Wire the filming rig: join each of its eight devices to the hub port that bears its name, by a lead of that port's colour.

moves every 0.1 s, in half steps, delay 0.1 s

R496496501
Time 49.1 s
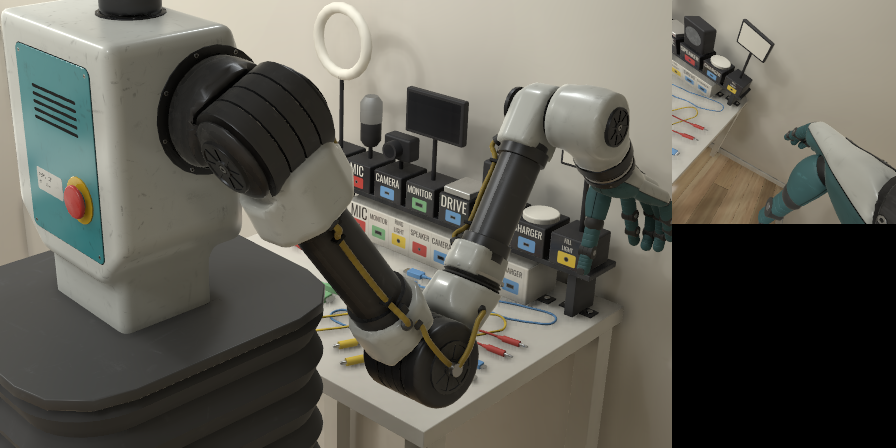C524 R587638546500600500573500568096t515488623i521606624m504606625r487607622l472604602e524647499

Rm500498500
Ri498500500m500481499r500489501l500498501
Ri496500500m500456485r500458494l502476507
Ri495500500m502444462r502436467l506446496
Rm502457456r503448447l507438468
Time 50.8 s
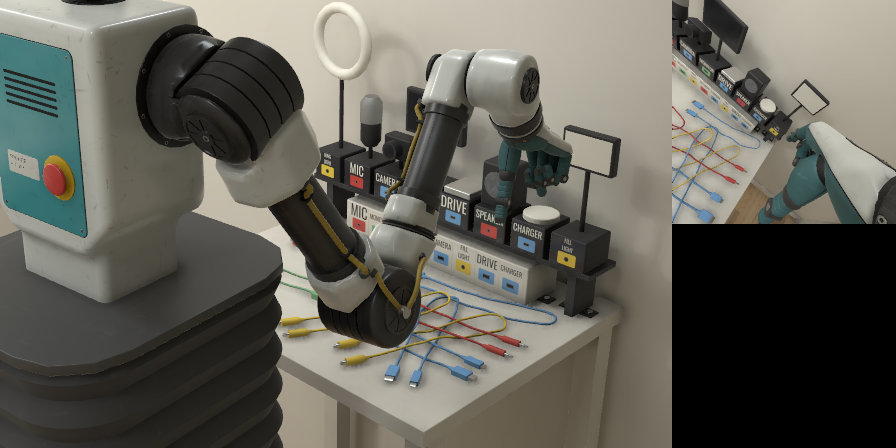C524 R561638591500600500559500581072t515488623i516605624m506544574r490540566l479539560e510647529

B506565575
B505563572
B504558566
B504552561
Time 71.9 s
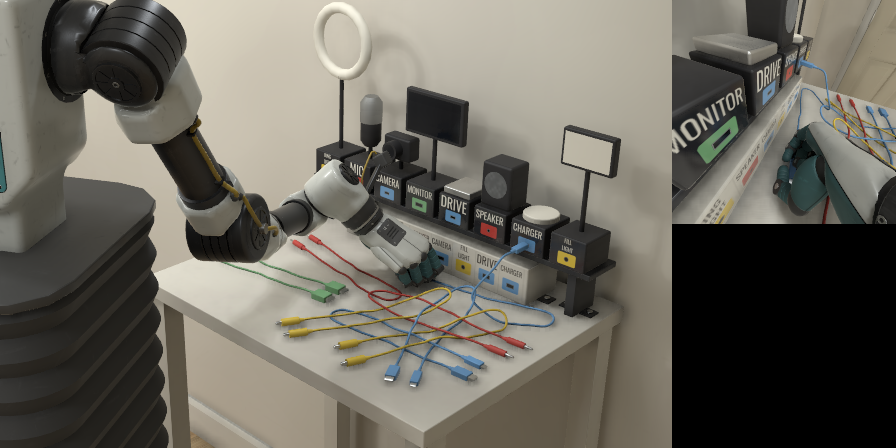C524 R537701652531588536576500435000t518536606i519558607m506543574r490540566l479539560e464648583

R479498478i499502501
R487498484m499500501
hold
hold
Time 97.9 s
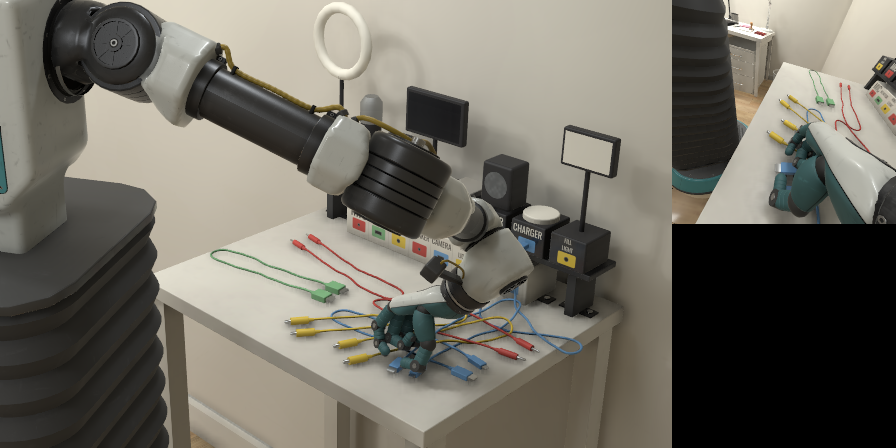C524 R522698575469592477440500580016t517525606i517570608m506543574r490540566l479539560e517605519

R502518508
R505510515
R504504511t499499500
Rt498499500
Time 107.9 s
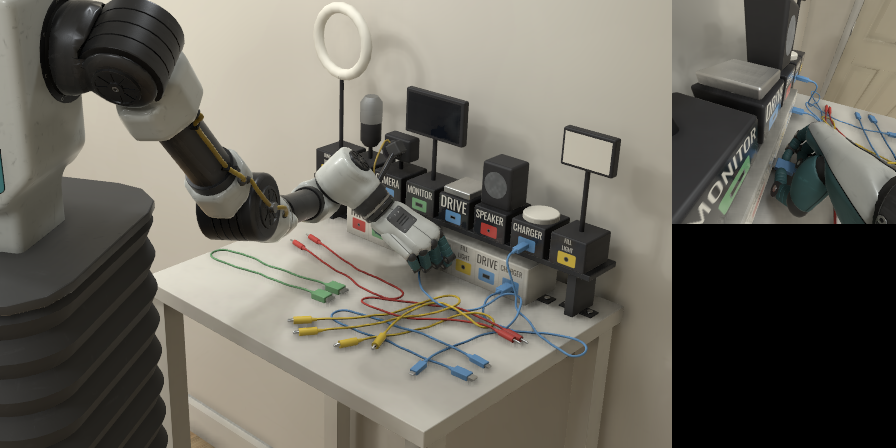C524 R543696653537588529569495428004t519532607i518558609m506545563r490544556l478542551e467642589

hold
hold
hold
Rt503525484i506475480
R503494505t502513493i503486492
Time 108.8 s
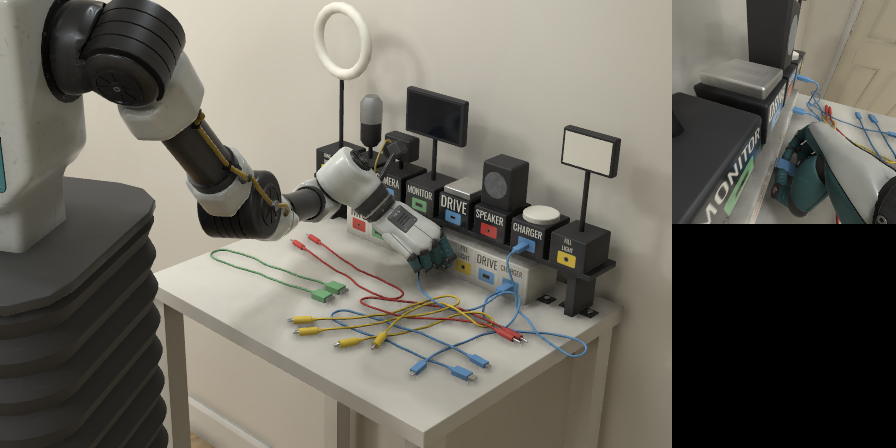C524 R544696653537588529569495428007t518531607i518560610m506545563r490544556l478542551e468642590

R471504469509504504500t499495499i499509498m500498507r500499504l500499503
R476500472t499500499i499506498m500498507r500498507l501498506
R489496486502502502500i500500499m500499507r500500505l500499504
R498496498m500500505r500499502l500500503
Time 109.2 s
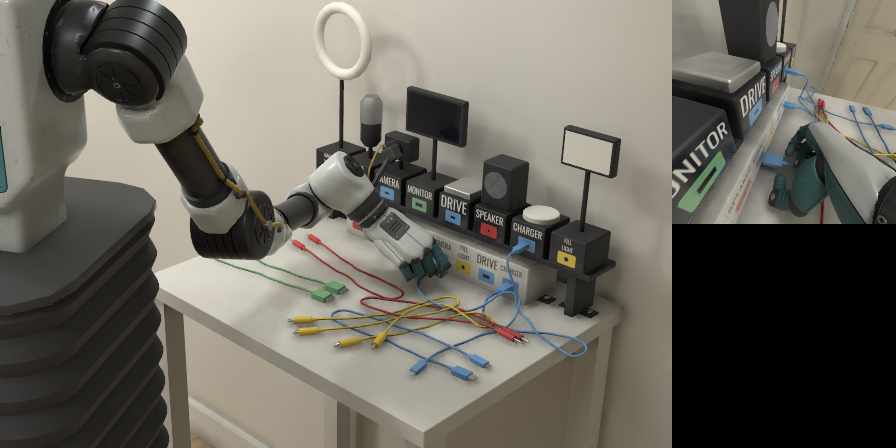C524 R540697649536588532568499426015t518526607i517569608m506543569r490542561l478540555e465647583

Rr500500502l500500502
R498498500500498500500t500504500i501495500m500501502r500499504l501499503
R499498496502494498500r500499504
R500498492502492498500i501495500
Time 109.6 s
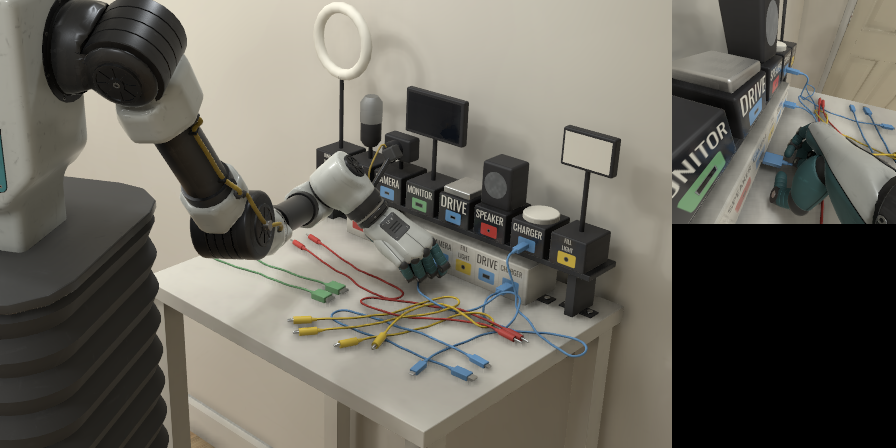C524 R540697649535588532568500427010t518529607i518565608m506543573r490541565l478539559e465647583

Rt500502500i500495500
R497496496500498500500t500502500i500495500
Rt500502500i500495500
Rt500503500i501495500
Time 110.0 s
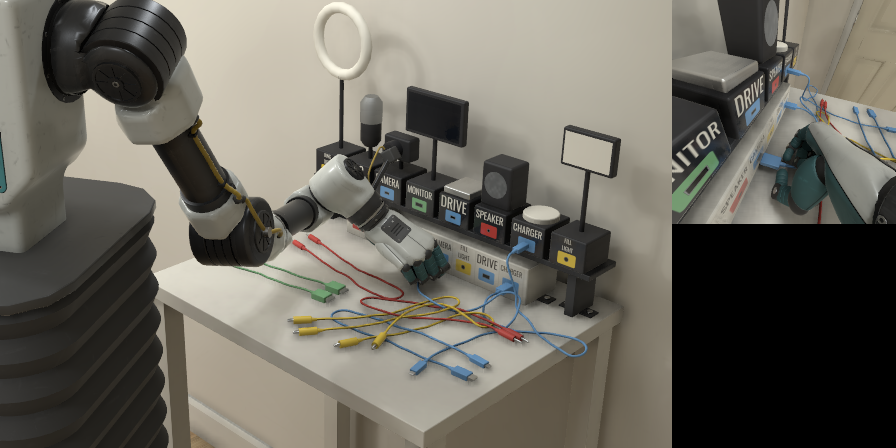C524 R540697648535587534570500429004t518532607i518559608m506544574r490540566l479539559e465648581

Rt500503500i501495500
Rt500504500i501495500
Rt500502498i500497498
R498496500t501510494i502490494m500500498r500500498l500501498
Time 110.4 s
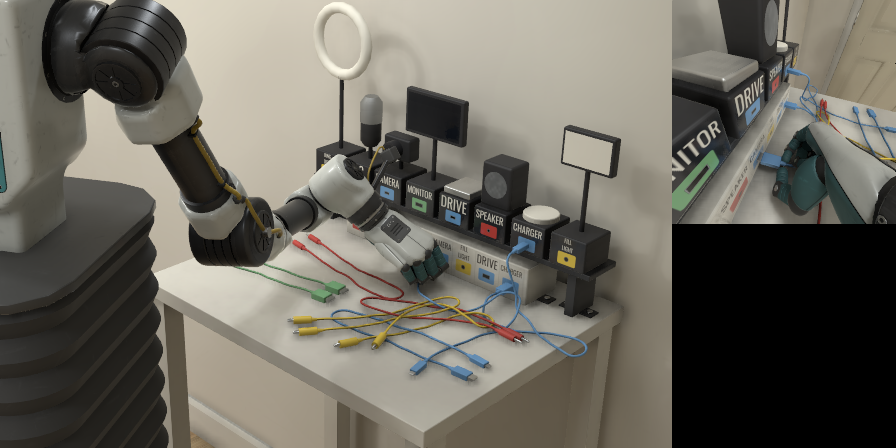C524 R540698648535587534570500429000t517534608i519555609m506544574r490540566l479539559e465648581

R498494502498504502500t502516490i503485490m500500497r500500497l501500497
R497492507498508502500m500500497
R500488512498506502500t501514492i501487491m500500497r500500497l501501497
R503490514t502514492i502486491m500500497r500500497l501500498
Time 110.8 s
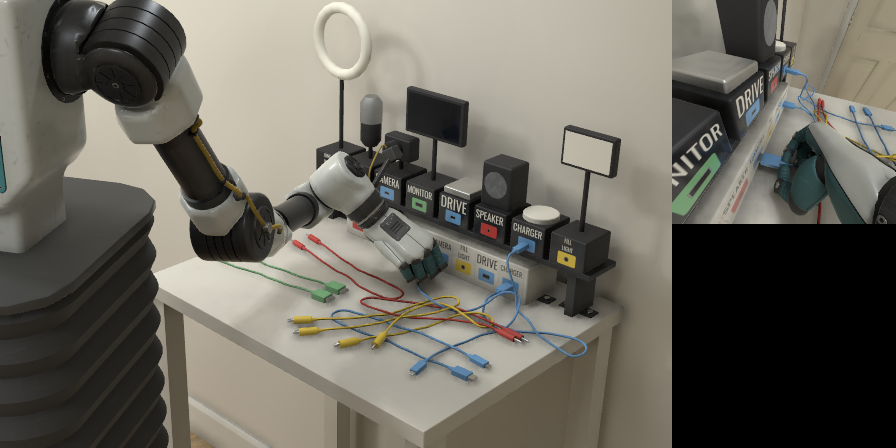C524 R540697648535588532568500426000t517538605i520552606m506544571r490540563l479539557e466647583

R508490517m500500497l500500498
R510492518i503486492m500500497r500500497l500500498
Rm500500497l500500498
R510494518
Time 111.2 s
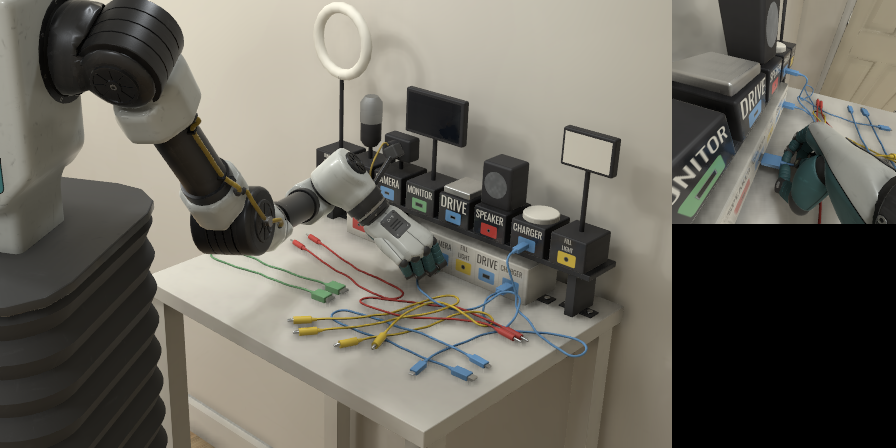C524 R540697649535589531567500426000t517539604i519552606m507544567r490540560l479540554e466646585

Rm500500497r500501497l500501498
hold
hold
R505496515t503514493m500501498r499501499l500501499
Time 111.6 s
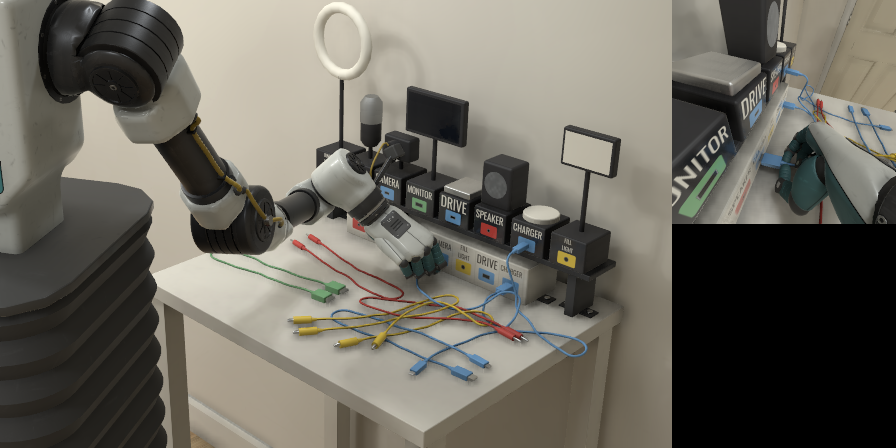C524 R540697649535589531567500426000t517539604i519552606m507544564r490541557l479541552e466646585

R503500514
R506500517
R511496522t503514492r500502499
R508490521
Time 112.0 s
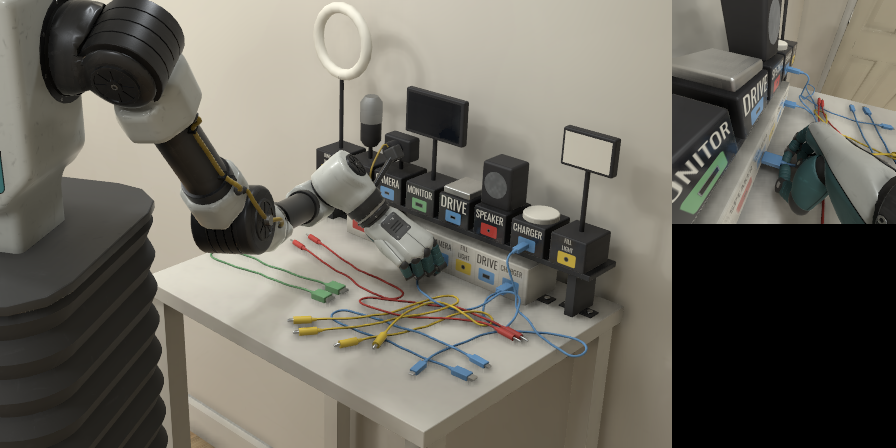C524 R540698650535588531567500426000t517539605i519552606m507545562r490542557l478541551e466646585

hold
R507494515
R509496513
R507494515
hold
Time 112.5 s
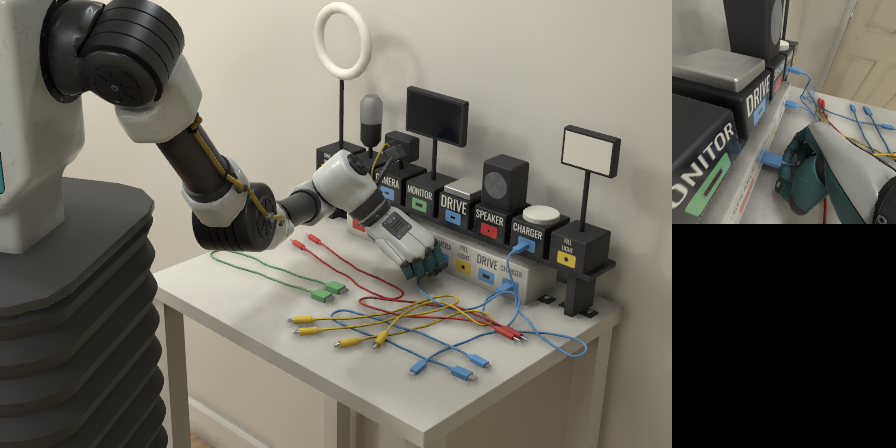C524 R541698650535589531567500426000t517539604i519552606m507545562r490543556l478541551e466645586

R505492515
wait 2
R502494508t503512494i503488493m500500501r500499501l500500501
R498494500500500500500t502503499i501497497m500499505r500500503l500500503
R493488493t501494502i499509500m500499509r500496506l501498507
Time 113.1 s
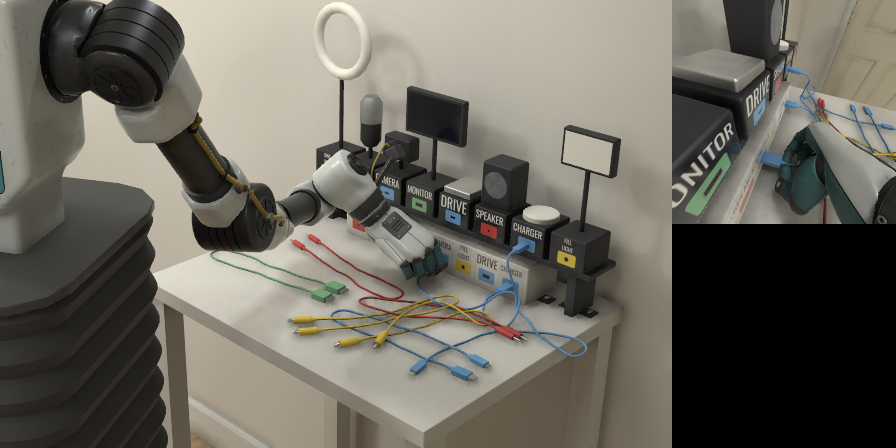C524 R540698650535588531567500426000t517539605i519552607m507545562r490543556l478541551e466645586

R485478487498498500500t500490502i498513501m500499507r500498505l500499505
R472470475500494500500t500489502i498513501r500499503l500499503
R464466465500492500500t500493500i499507501m500500502r500500502l500500502
R464468463500484500500t500498500m500500504r500500502
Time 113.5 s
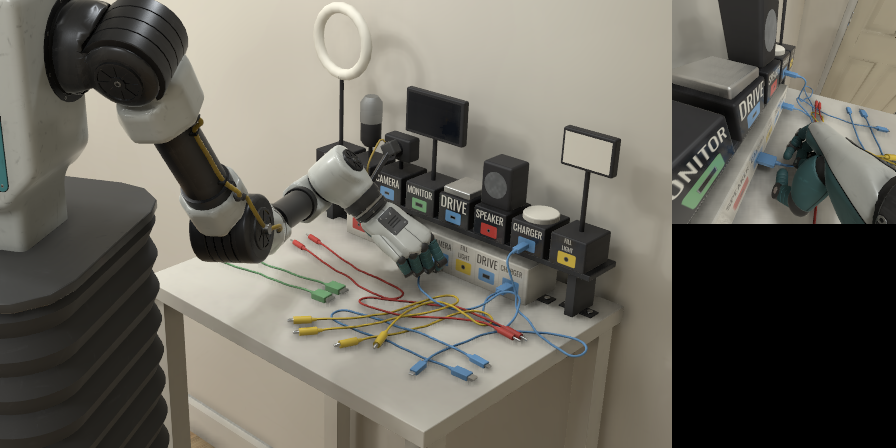C524 R538694648534589532568500427009t517530607i518564607m507544571r490541562l478540557e465649581

R469472468500474500500r500500502
R479480476500468500500i500499500r500500502l501500501
R487486484500466500500r500500502
R489490488500466500500
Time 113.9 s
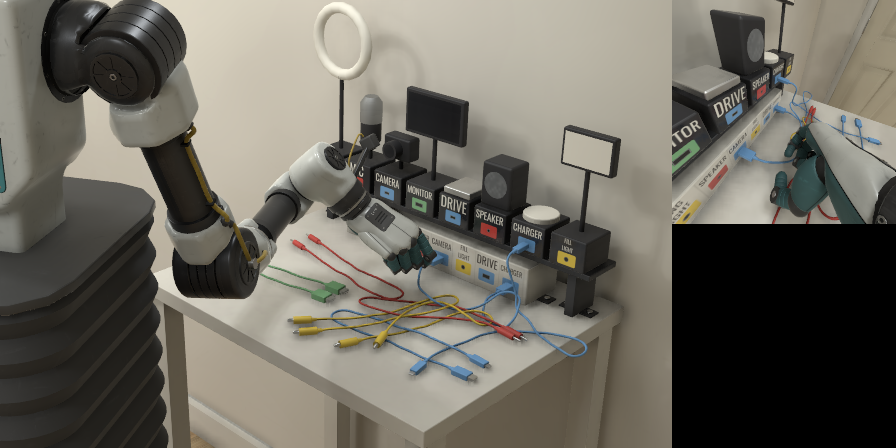C524 R531689641528589537580500440012t517528607i517566608m507544574r490541564l478540558e461655567

R490490490500466500500l500499501
R490490490498466500500r500500501
R489490488498466500500
R489490488500466500500
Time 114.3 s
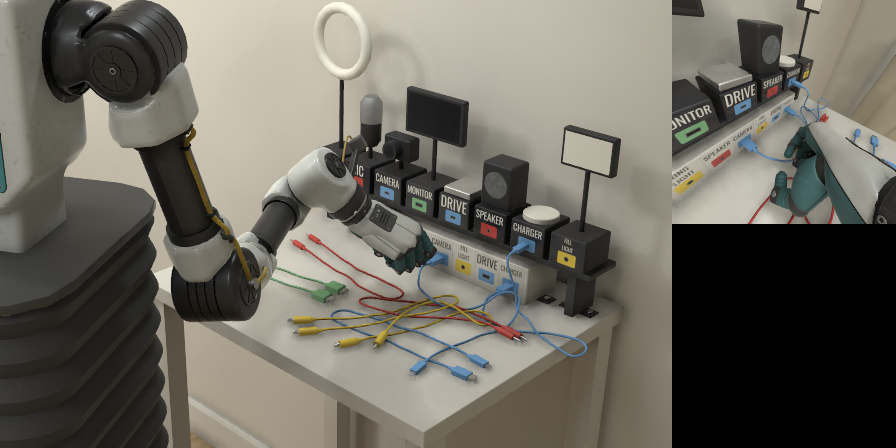C524 R529687639518589542592500462011t517528607i517566608m507544574r490540566l479539560e463657556

R490490490500466500500
R490490490500468500500
R490492492500472500500
R493492493500478500500
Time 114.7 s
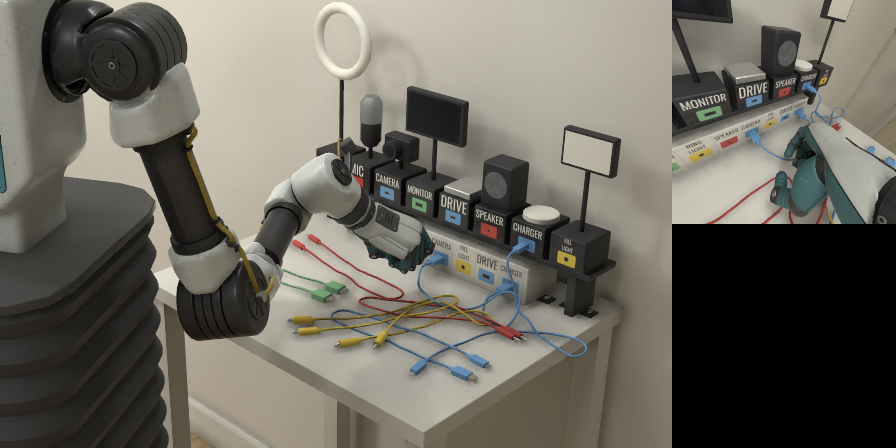C524 R527686637507589545599500485011t517528607i517566608m507544574r490540566l478539560e466656545

R493494495500484500500
R496494499500490500500
hold
hold
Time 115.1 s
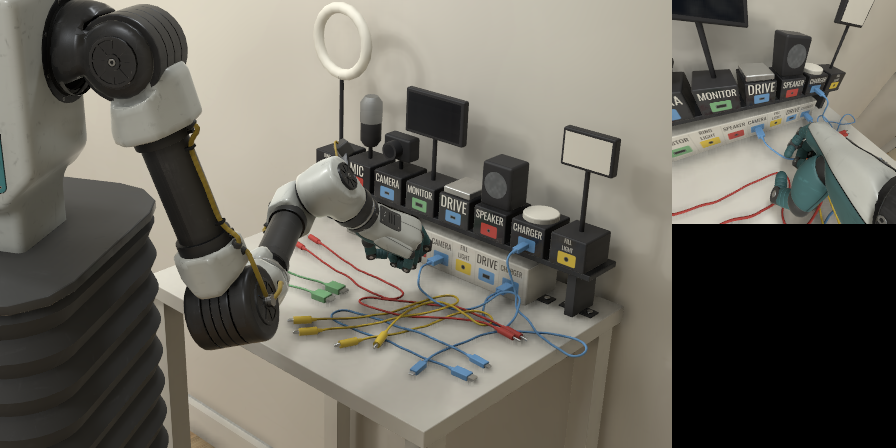C524 R525685635501589545600500498011t517528607i517566608m507544574r490540566l478539560e469655540

R498498500
hold
hold
hold
R498500500
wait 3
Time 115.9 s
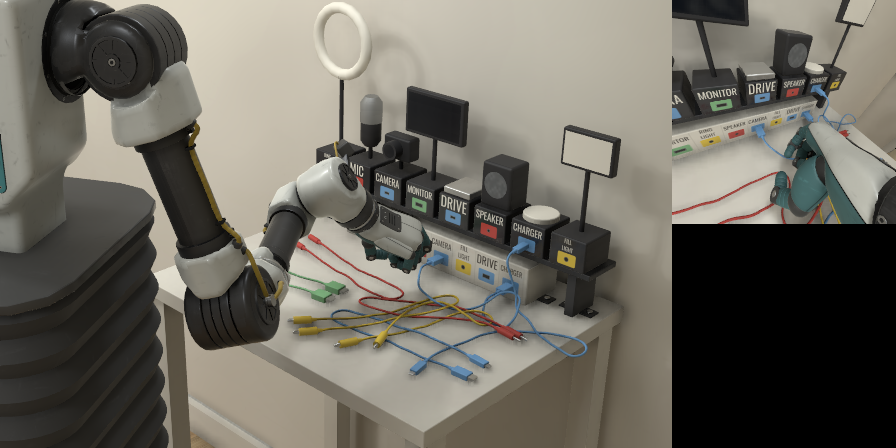C524 R525686635501589545600500498011t517528607i517566608m507544574r490540566l478539560e469655540

B502504495
B507515482
R496496503 B514530464
B519540452
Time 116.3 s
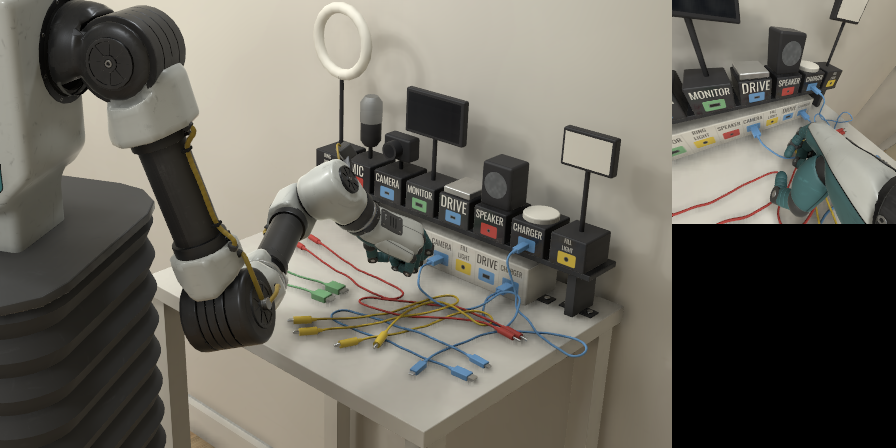C524 R526686633502589545600501495011t517528607i517566608m507544574r490540566l478539560e467655540

B520541451
B517535459
B510520476
hold
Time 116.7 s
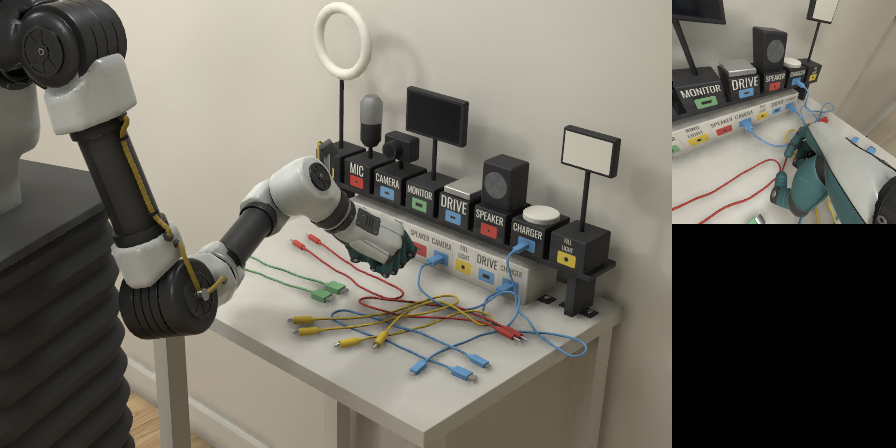C524 R519685630509589544598499482011t517528607i517566608m507544574r490540566l478539560e450656544

hold
hold
hold
hold
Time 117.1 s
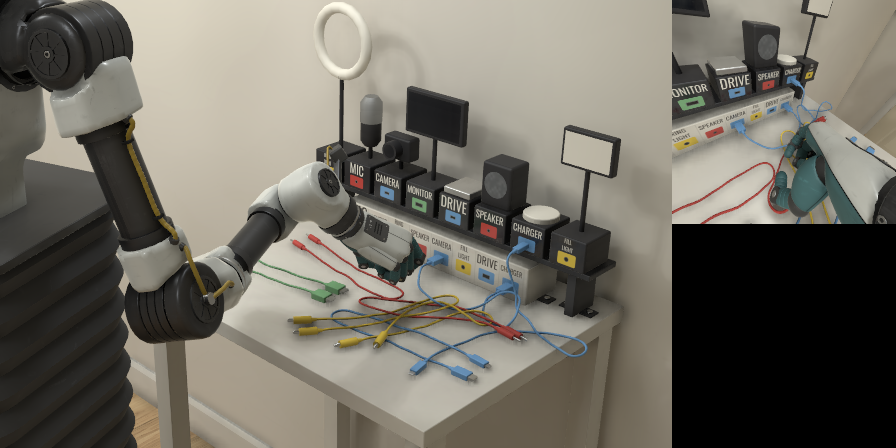C524 R523686627508589545598501481011t517528607i517566608m507544574r490540566l478539560e450655543

hold
hold
hold
hold
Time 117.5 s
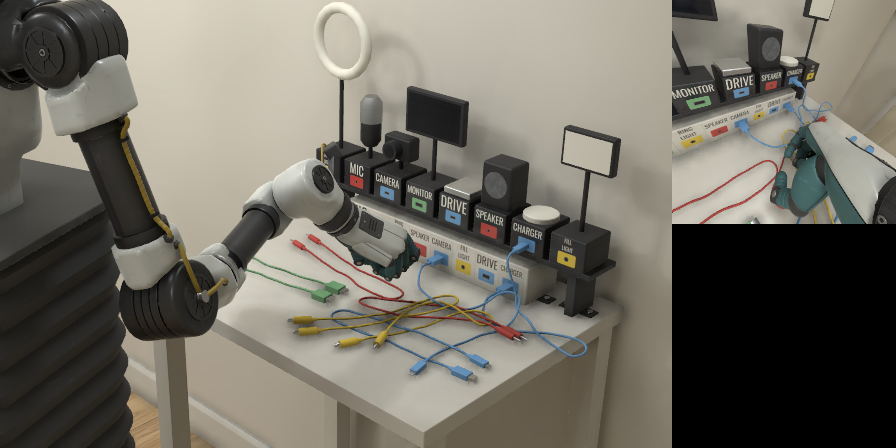C524 R521685629509589544598500481011t517528607i517566608m507544574r490540566l478539560e449655544

hold
R496498499500494500500
R491498496500486500500
R490496492500478500500
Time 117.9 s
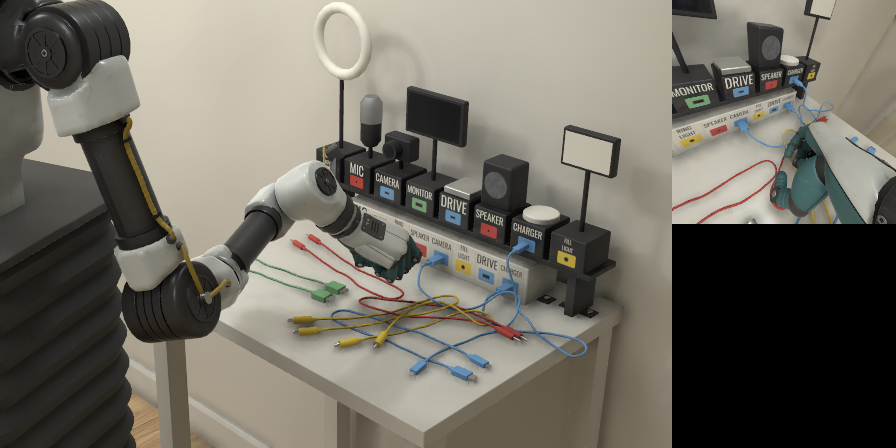C524 R521686628507589545599500484011t517528607i517566608m507544574r490540566l478539560e450655543

R490498490500472500500
R489500488498466500500
R487500486498464500500
R485498487500464498500
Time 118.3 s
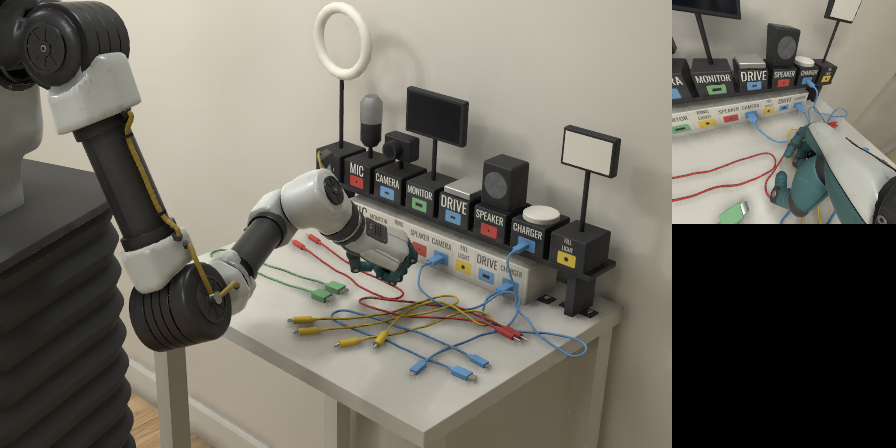C524 R519686625497590544600500506011t517528607i517566608m507544574r490540566l478539560e454652534

R485498487500464500500
R485500489500462500500
R487500488500462500500
R487500486500464500500
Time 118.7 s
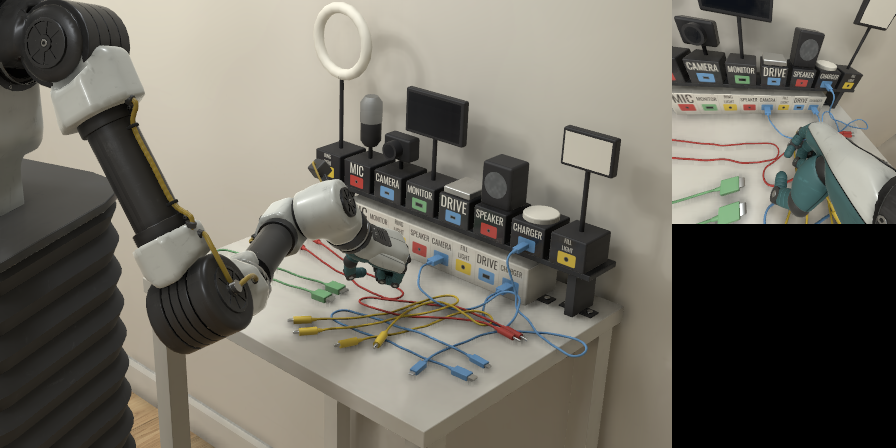C524 R515687622486590542595500533011t517528607i517566608m507544574r490540566l478539560e462644522

R487498486498464500500
R487498488498464498500
R488500490500462498500
R485502489500462500500
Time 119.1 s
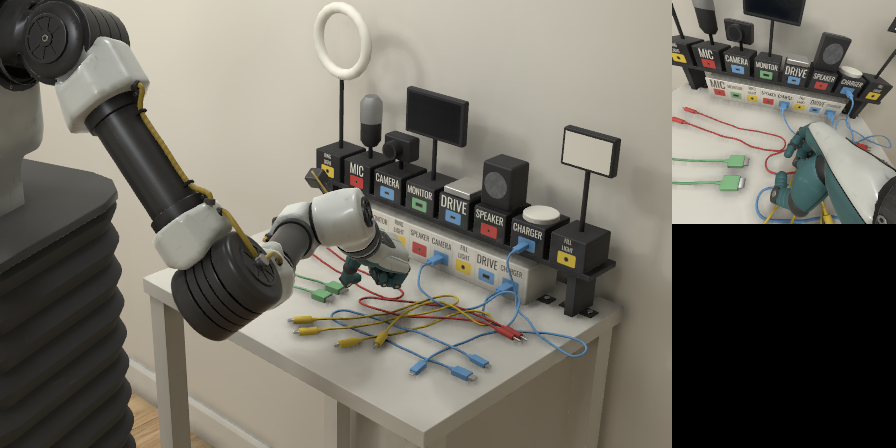C524 R513687619476590535582500557011t517528607i517566608m507544574r490540566l478539560e471635515

R487500488500464500500
R487500488500464500500
R485500489498464500500
R485500487498462498500
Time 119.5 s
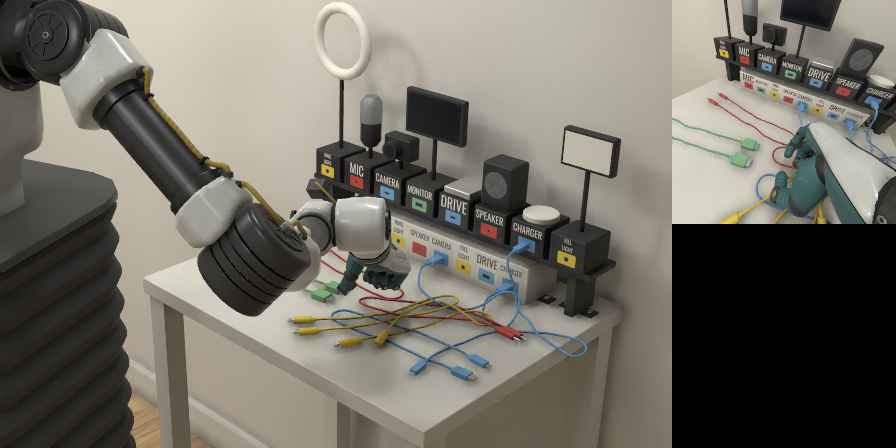C524 R510688616467590528564500577011t517528607i517566608m507544574r490540566l478539560e479625512

R485500489500462498500
R485500489500464500500
R485500489498464500500
R483500485498464498500
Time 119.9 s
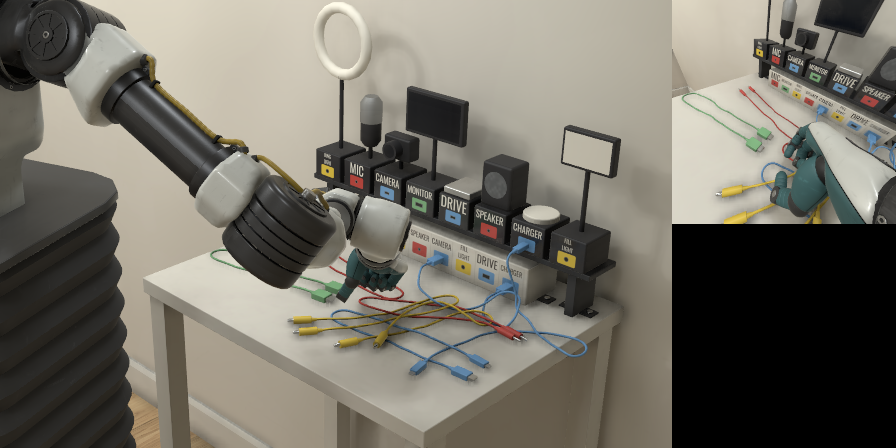C524 R507689613462591517541500591011t517528607i517566608m507544574r490540566l478539560e485617513

R480502484500466500500
R478506482500466500500
R476508482500466500500
R476508481500466498500
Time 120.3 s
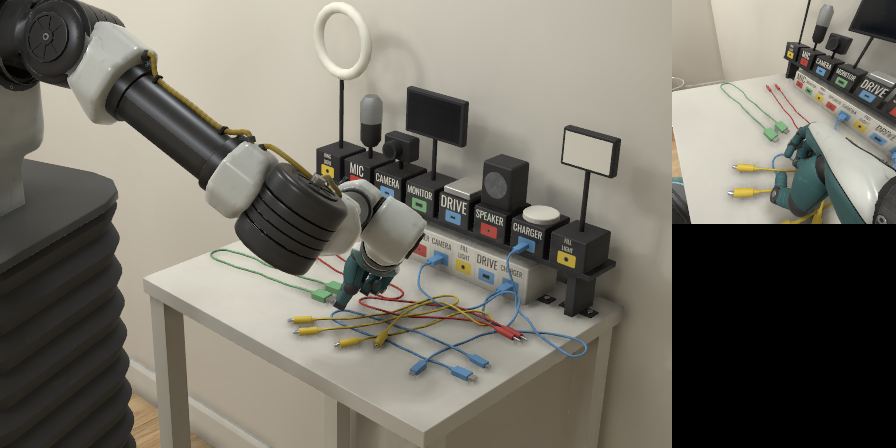C524 R503690609459591507517500599011t517528607i517566608m507544574r490540566l478539560e488614515

R476506481500468500500
R478506480500470500500
R480506482500472498500
R483506485500476498500
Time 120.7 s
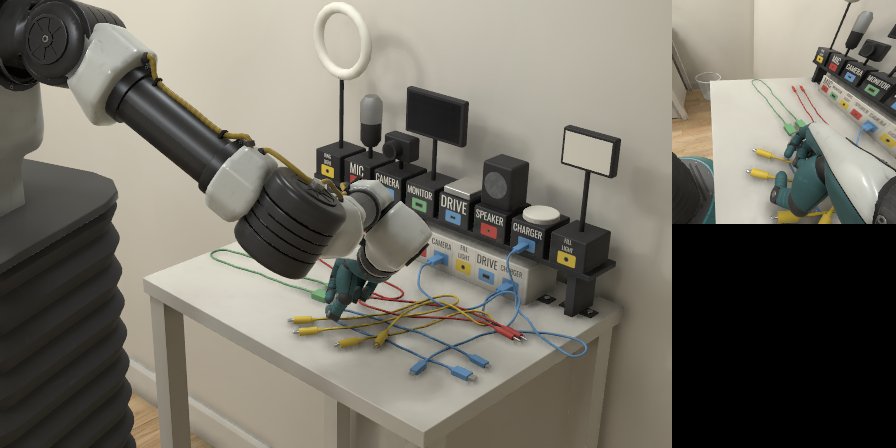C524 R498692604459591498494500600011t517528607i517566608m507544574r490540566l478539560e488615516

R485504489500482500500
R491502494500490500500
hold
hold
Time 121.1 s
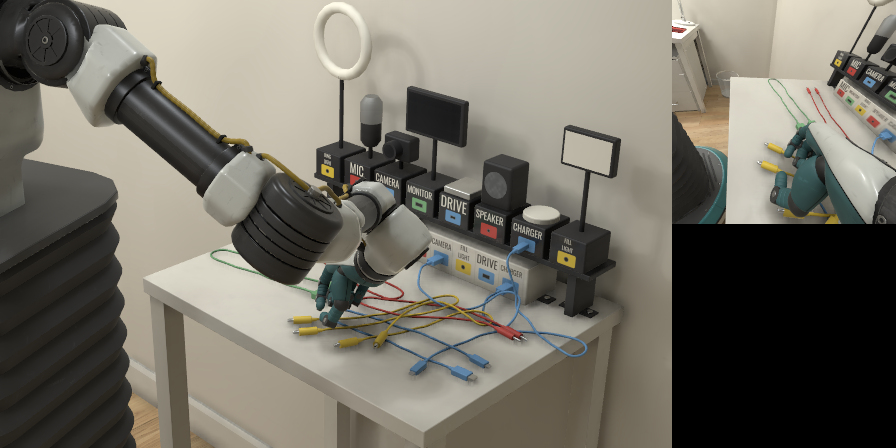C524 R496693601460591493482499598011t517528607i517566608m507544574r490540566l478539560e487617517

hold
R496498501498506500500t500499500i500502500
R494502499498512500500
R491504498500520500500i500501500
R489506498500526500500t500499500
